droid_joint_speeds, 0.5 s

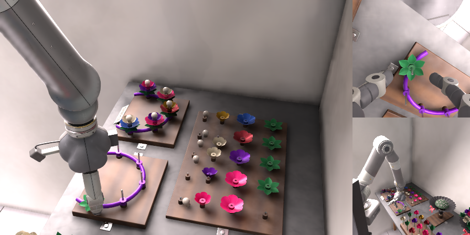R joints 77 25 38 141 -41 28 -91, 316 -215 878, 1 3 -100, 27 96 3, 62, tips 0 -43 176, 30 118 163, 0 42 178, -30 111 168. Torso joints 776. Base. Camera 125 -850 1565, 43 67 -61, 84 -54 0

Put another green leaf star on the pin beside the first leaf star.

[-0.23, 0.25, 0.00, -0.58, -0.03, 0.43, -0.13, 0.58, 0.000, 0.000, 0.000, 0.000, 0.009, -0.006, 0.000, 0.000, 0.000, 0.000, 0.017, -0.015, 0.000, 0.000, 0.000, 0.000]
